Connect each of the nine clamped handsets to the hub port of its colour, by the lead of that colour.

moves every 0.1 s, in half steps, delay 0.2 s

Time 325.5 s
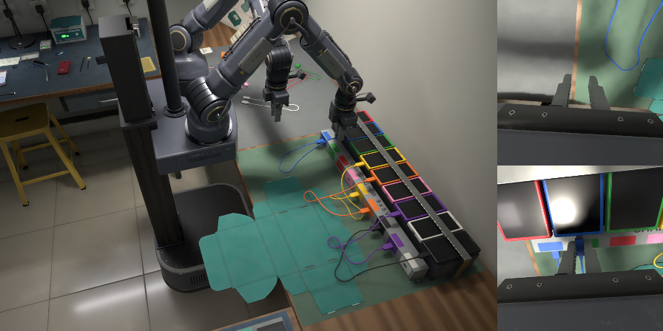C545 R577728510500600500528500404012e525611502 L522716525500600500529500404026e501614586

R530492510
hold
hold
R519492508
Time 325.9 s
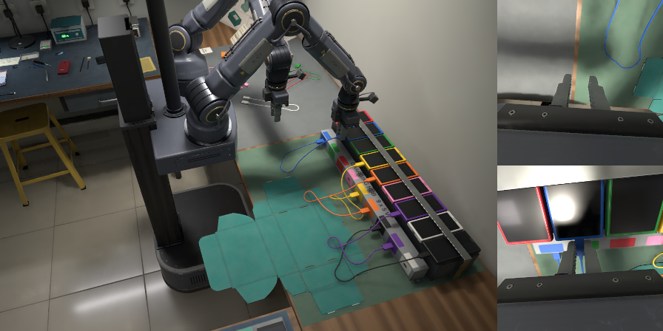C545 R579728511498600500528500404012e526612503 L522716525500600500529500404026e501614587

R507494503
R495498499
R492498498
hold
hold
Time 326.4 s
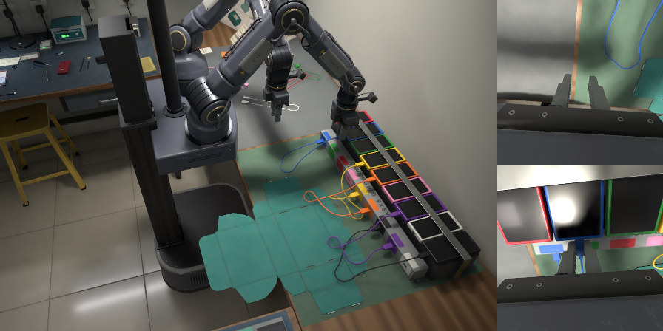C545 R579728511501600501528500404012e526611502 L523716525500600500529500404026e501614587

R493496500500500500511
hold
hold
hold
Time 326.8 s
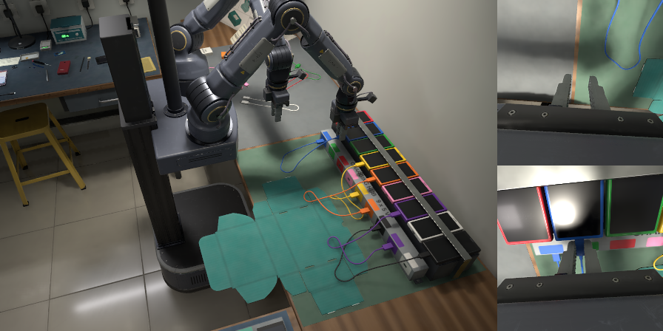C545 R579728511503600501528500404012e525610502 L523716525500600500529500404026e501614587

hold
hold
R499496503 L498500504500502500497
R494478506500496500500 L498500515500512500500
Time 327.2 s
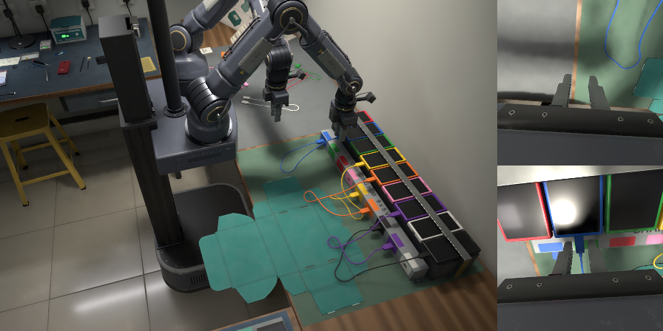C545 R578728510502600501528500404023e525610502 L523716525500600500529500404026e501614586

R487458513500490500500 L496500533500524500500
R474458527500472500500 L495502550500542500500
R464474541498452501503 L495504561500556500500e503508563
R456486547498438501500 L497506569500564500500
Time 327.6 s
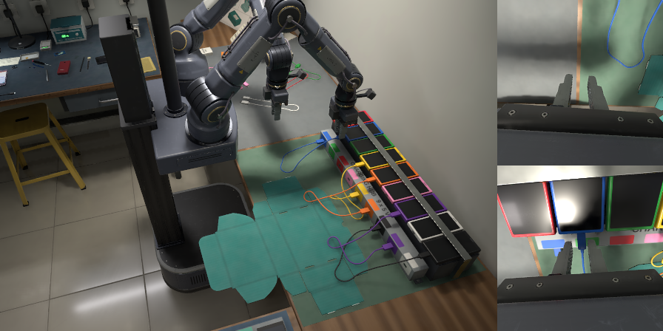C545 R576722512502600501533500406023e521607501 L522716529500600500517500401023e501614592

R456492547500434500500 L497508572500566500500
R455496546500434500500 L496506570500566500500
R455496546500434500500 L496508570500568500500
R458496546500434500500e491494508 L496508568500566500500
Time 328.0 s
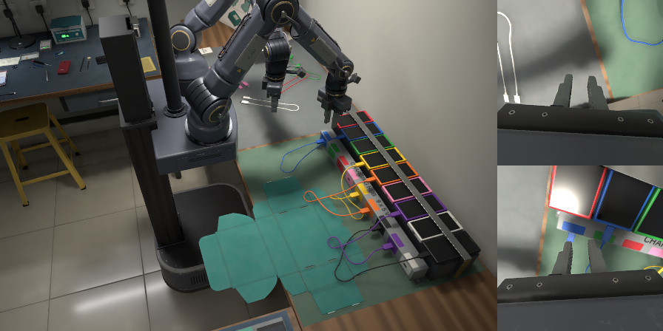C545 R569720520501600501566500425023e517604500 L522718542500600500477500403023e501615603

R458496546500434500500e494494509 L496508568500566500500
R457498545498434501500 L495508569500566500500
R457496545498434501500 L496510570500568500500e482518567
R457496545500436500500 L497510569500566500500e478520565
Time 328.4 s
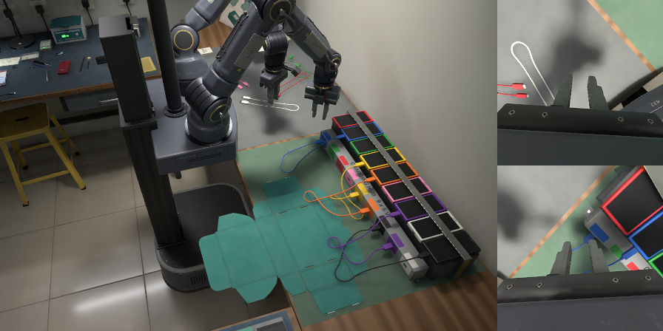C545 R560719530501600502594500465026e515603501 L522719556500600500434500425023e498617617

R458496546500434500500 L497512569500568500500e476520561
R459498544500436500500 L496512568502566499500e472516554
R457498545500432500500 L497512569502568499500e470518555
R459498544500434500500 L496512568500568500500
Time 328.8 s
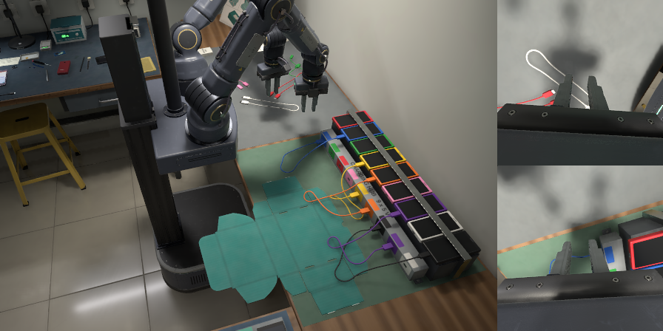C545 R552719540500600501599500513026e514602502 L522722571500600499406499465023e493620630

R459496544500436500500 L495514566500566500500
R459498544500436500500 L496518568502566499500
R457498545500436500500 L497518565500566500500
R457498545500442500500 L496522563500560500500
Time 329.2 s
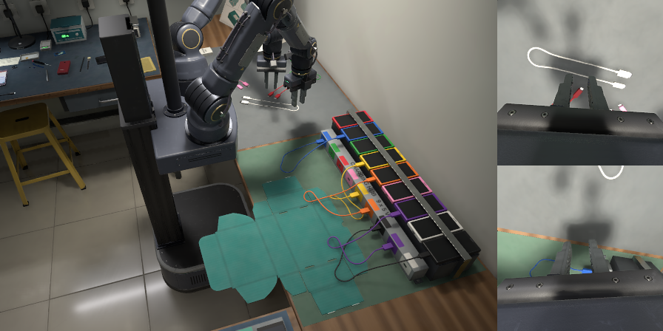C545 R543719549500600500581500558026e514603504 L521725586500600500401500514023e486624642

R457498545500448500500 L497528560500550500500
R463498539500468500500 L496532544500530500500
R467498531 L499532529502514499500e498526520
R482500516502498499500 L500520512
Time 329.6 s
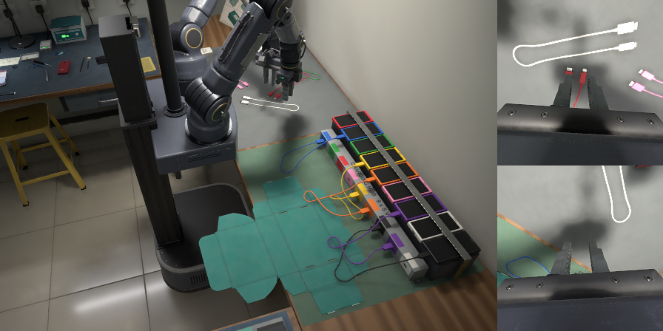C545 R533718560500600500546500589026e515604509 L521731601499600500417500556023e479629651

hold
R499498498
hold
hold
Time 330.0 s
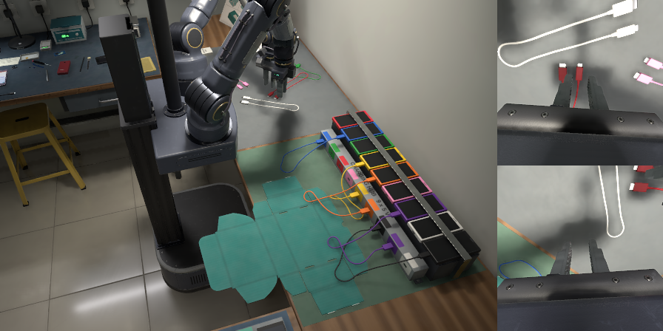C545 R530719564500600500544500590026e514604511 L521735604500600500419500559023e480632653

hold
R500500496
L500498496
hold
hold
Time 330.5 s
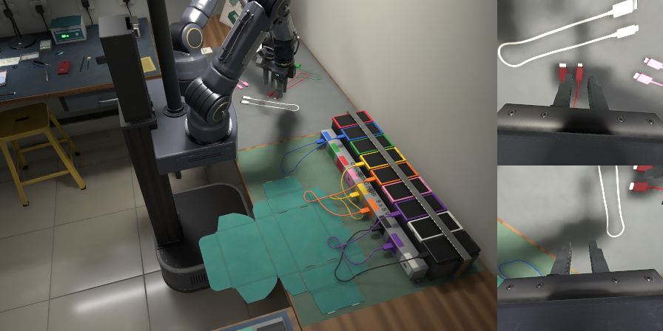C545 R530719563500600500544500590026e514604510 L521735604500600500419500559023e480631653

hold
L501518509500502500500
L503538517500504500500
L505552516
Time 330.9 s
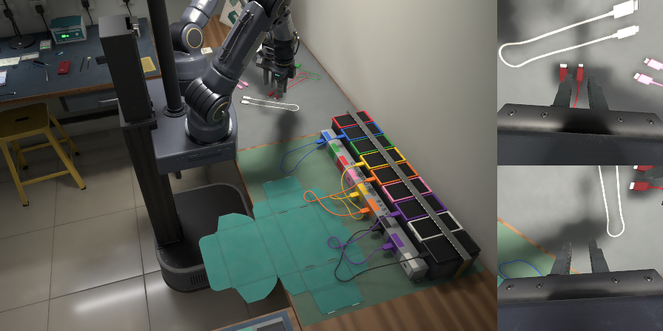C545 R530719563500600500544500590026e514604510 L521735603500600500419500559023e480631652

L502552508500502500500
L499542503
L499530498
L499514498
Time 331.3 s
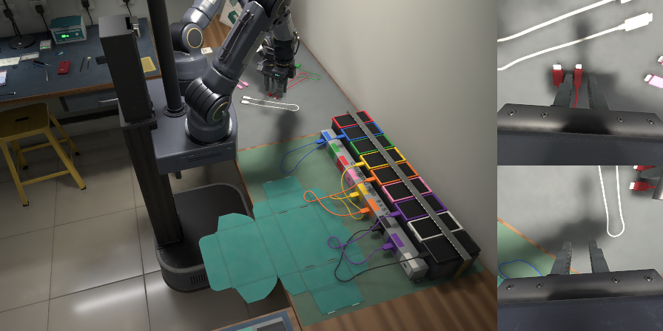C545 R530719563500600500544500590026e514604510 L522746606499600500420500561023e483638654

hold
L499500498499500498477
hold
hold
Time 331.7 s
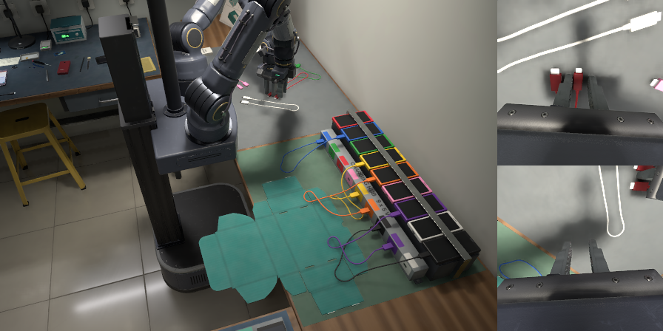C545 R530719563500600500544500590026e514604510 L522748606500600500420500561023e485640654

hold
L499500498
hold
hold
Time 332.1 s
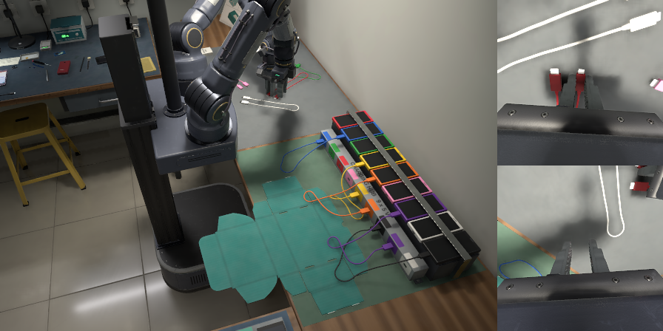C545 R530719563500600500544500590026e514604510 L522748606500600500420500561012e485640654

hold
R498500513500486500500 L501478502
R500502531500472500500 L504456511e474476504
R499504549500452500500 L512448544e454474513
R498506559500438500500 L520456576e447480520
R498508567500430500500 L526462597e445486521
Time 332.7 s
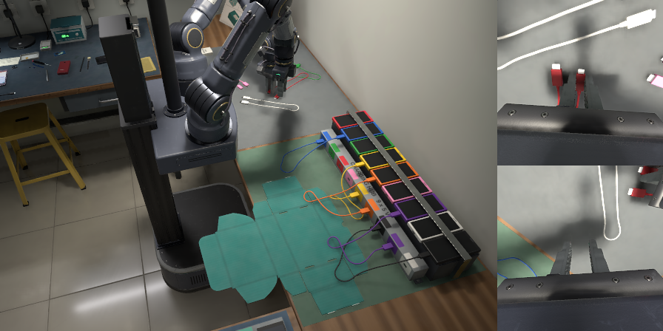C545 R531719568500600500531500595026e517607514 L523743608500600500420500561012e479636656

R498508567500430500500 L527466603e453494519
R499510568502430499500 L528470605e461502517
R501512567502430499500 L530474604e472508515
R500514566502428499500 L528484600e483516515
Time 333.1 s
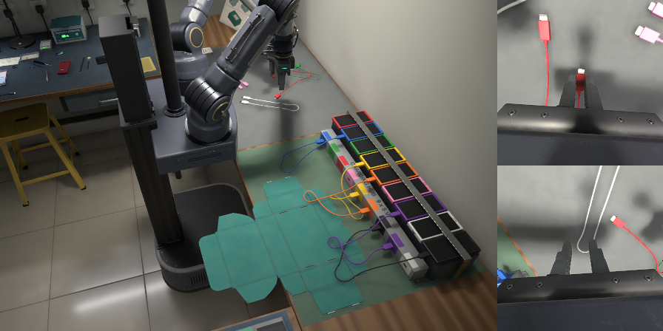C545 R531721580499600499487500599026e521612520 L528736626500600499420500561012e471634659

R500516566500428500500 L525496592e493524516
R499520561500432500500 L517512562e503528512
R499524552502440499500 L509524530
R498530536502458499500 L502518508
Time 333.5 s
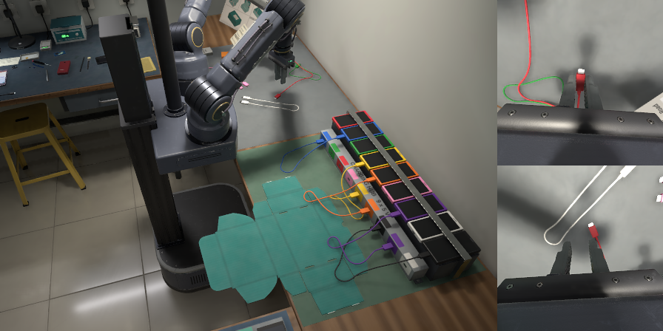C545 R531724596500600499435500576026e527625531 L534733650500600499420500560012e466638663

R499532522502478499500
R498522508
hold
R499498498500500500500
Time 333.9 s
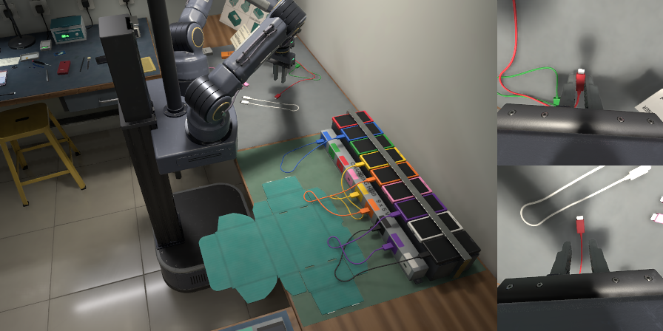C545 R531731604500600500417500556026e528632537 L535736652500600500420500561012e467640664

R499498498
hold
hold
L499498498
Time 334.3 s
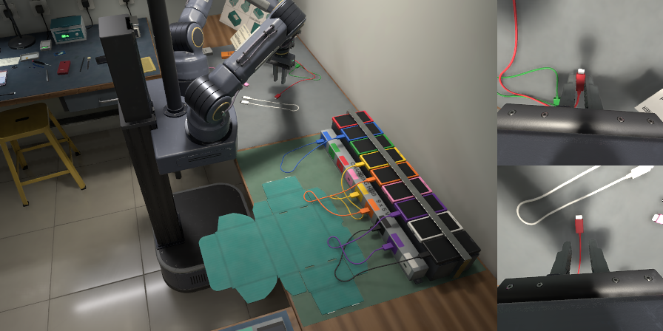C545 R531731604500600500417500556026e528632537 L535736652500600500420500561012e467640664

R499510494
R497534488500504500500
R495556484500506500500
R496566486
R498562492502502499500
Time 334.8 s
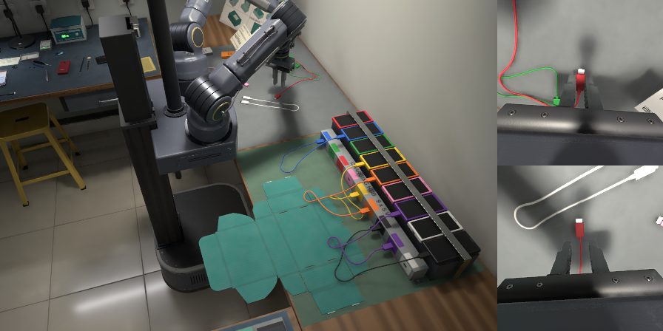C545 R531736603500600499418500557026e529633537 L535736652500600500420500561012e467640664

R500546496
R500528496
hold
R499500498
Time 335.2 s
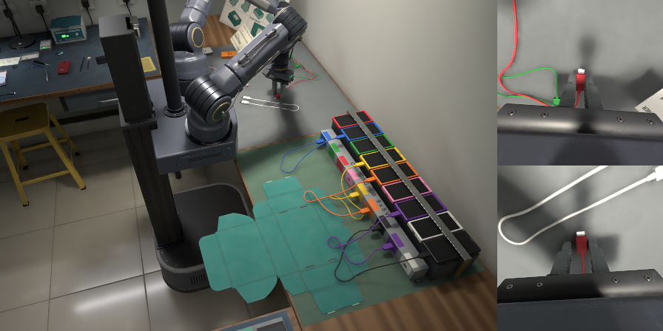C545 R530748601500600500419500558026e530640540 L535736652500600500420500561012e467640664

hold
R499498498500500500474
hold
hold
hold
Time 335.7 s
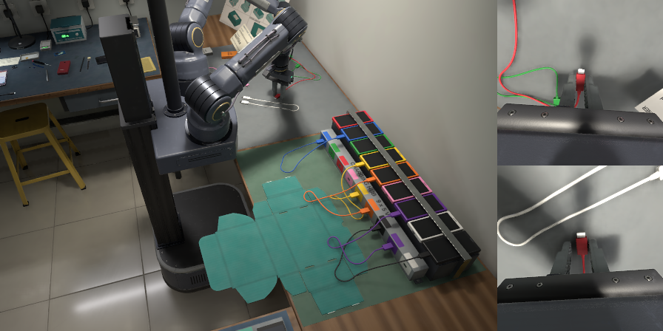C545 R530748601500600500419500558025e530640541 L535736652500600500420500561012e467640664

hold
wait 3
R499472498 L499482498
R499442498 L499464498
R497408499 L498444497
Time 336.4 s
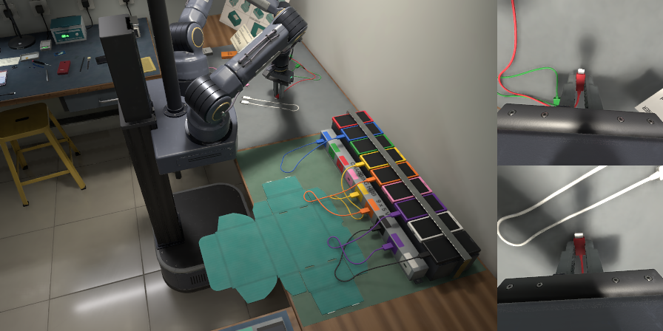C545 R530748601500600500419500558015e530640541 L535736652500600500420500561012e467640664

R498384497500502500500 L498426497
R498376497500510500500 L499416494500496500500
R500378493500522500500 L501414486500492500500e485462483
R506394475498544501500 L499422468501478502500e492462479
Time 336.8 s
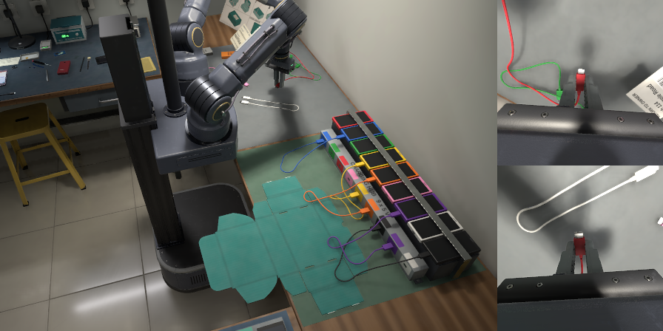C545 R530731601500600500419500559015e528630535 L535726652500600500420500561012e464634661

R513422452498560501500 L501438451501464502500
R521454431500568500500 L502456433500456500500
R526476419500568500500 L504474425500454500500
R527490413500570500500 L503486419500452500500
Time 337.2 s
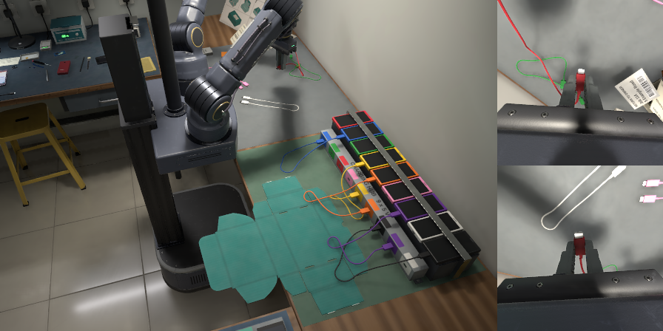C545 R532709597500600500440500580015e524617526 L535710646500600500412500547012e462625657

R526496415500570500500 L503492419500450500500
R524498413500572500500e479466450 L502496417500448500500
R523498411500570500500e476470452 L503498419500450500500
R522498412500570500500 L503498419500450500500
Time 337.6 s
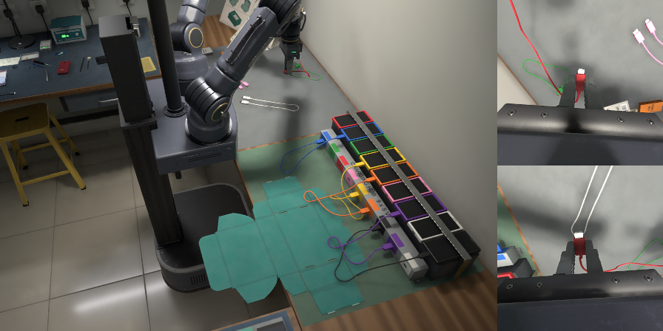C545 R538706577500600500493500600015e519607510 L536706628500600500400500510012e467618649

R523498414500570500500 L503498419500450500500
R523498414500568500500 L503498419500450500500e534494475
R523500411498570501500 L501498420500450500500
R522500412498572501500 L503498419500450500500
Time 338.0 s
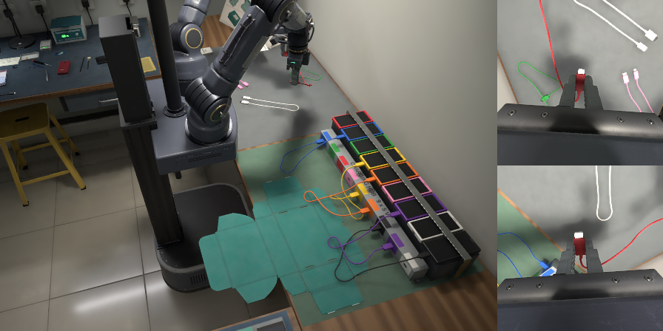C545 R543706559500600501543499590015e514602500 L537706611500600500404500474012e474616643

R522498412500572500500 L503498419500450500500
R522498412500570500500 L502500417500450500500
R522498412500570500500 L502498417500448500500
R522498412500570500500 L503498419500450500500
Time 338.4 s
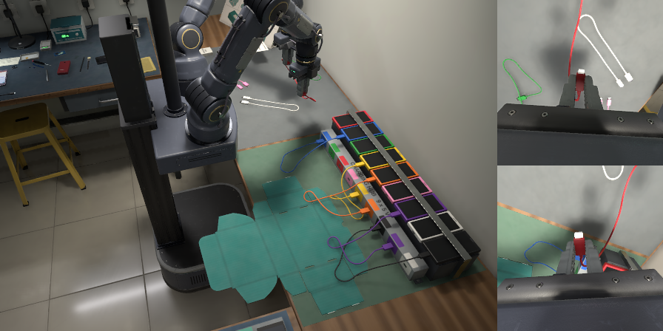C545 R548706543500600500578500562015e510599493 L538706596500600501416500445012e480614637

R524498413500570500500 L503498419499450498500
R523500414498570501500 L501500420499450498500
R523500414497570499500 L502500422500450500500e535502453
R523500414499570498500 L504498421498450501500e536504451
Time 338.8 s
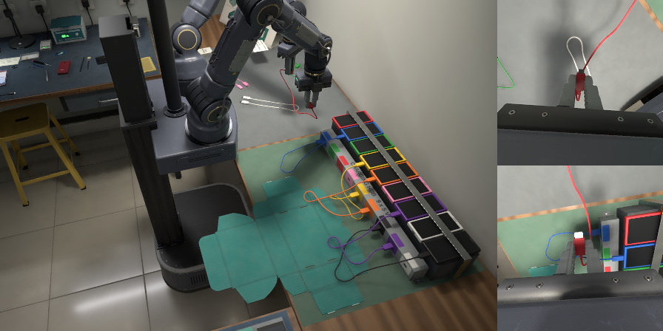C545 R553706525500600501599500515015e506598486 L538706579500600500442500419012e487613627

R522504417500568500500 L502498422498450501500e531502446
R523512418500570500500 L502498422500450500500e529500443
R524522420500572500500 L501500420500450500500e528502439
R522540433499570498500 L502502422499450498500e525504436
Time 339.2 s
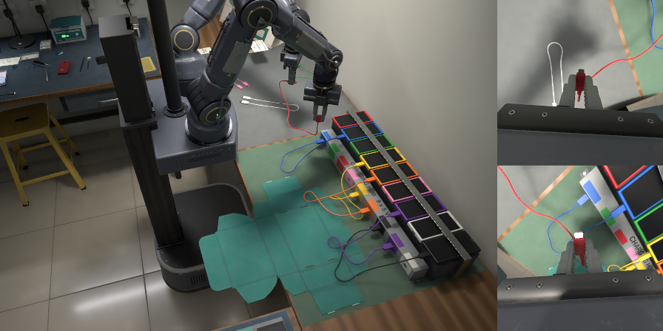C545 R558707507500600501594500465015e503597481 L539706563499600500474500403012e494613616

R519560442499570498500 L503506419499450498500e524506434
R513576459500568500500 L502510422500458500500e524510434
R511588468500566500500 L502516422500464500500e524516434
R513596478500550500500 L502524433499478498500
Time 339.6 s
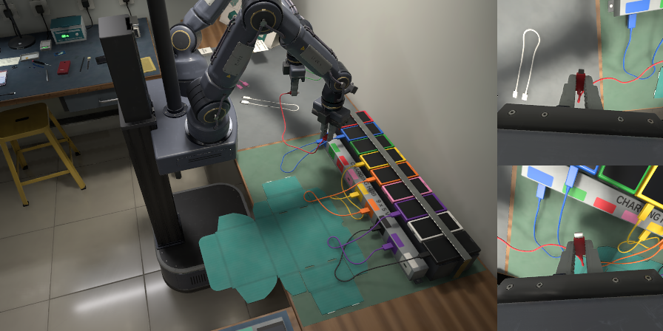C545 R563715492500600500564500423015e509600481 L540707546500600500510500401012e499613603

R513596487499532498500 L500530446499490498500
R517578497499516498500 L497528464
R518552503 L498520478
R509522504 L498510492
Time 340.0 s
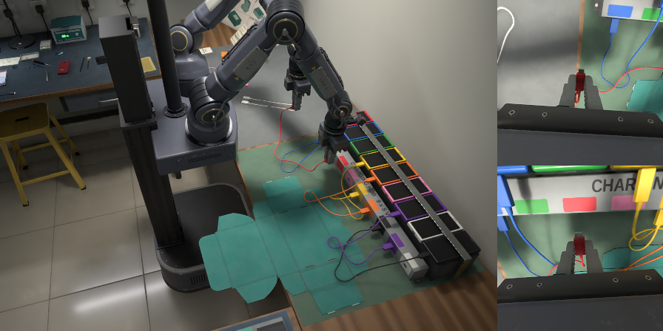C545 R566735487500600500531500405015e524610485 L541712531500600500528500404012e504617590

R502504503500500500500
L497498502
hold
hold
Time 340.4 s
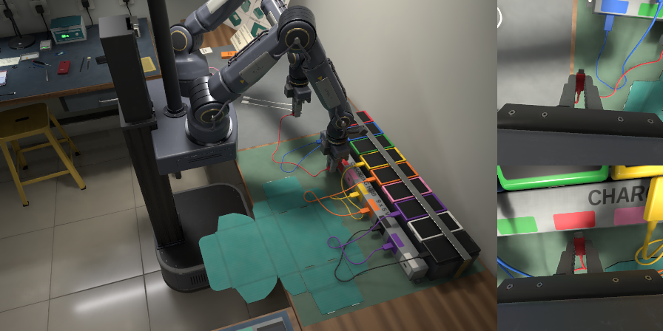C545 R569742487500600500528500404015e530615486 L541715528500600500528500404012e505619587

hold
R497498502
R498498504 L498498504
hold
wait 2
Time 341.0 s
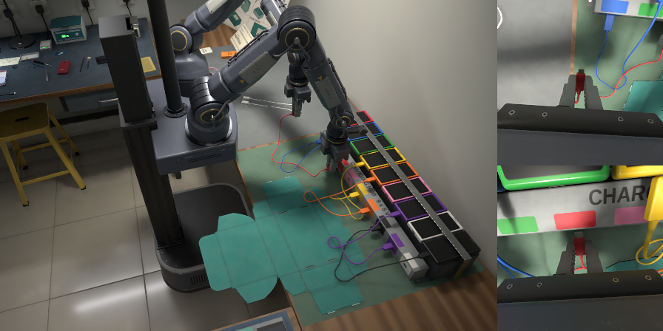C545 R569742487500600500528500404015e530615487 L541715528500600500528500404012e505619587

R505498504
R510498505
R513496506
R513496506
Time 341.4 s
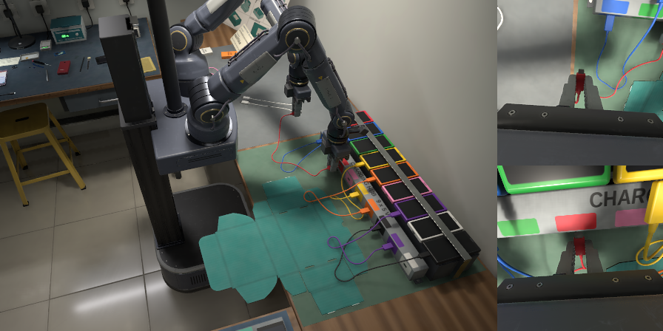C545 R570742487500600500528500404015e530615487 L541715528500600500528500404012e505619587

R513496506
R519494508501500497500
R524494509
R527492510
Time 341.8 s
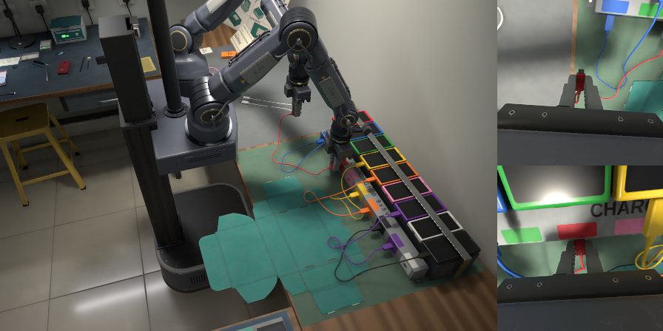C545 R571742488499600500528500404015e531616488 L541715528500600500528500404012e505619587

R527494510
hold
hold
R505496501
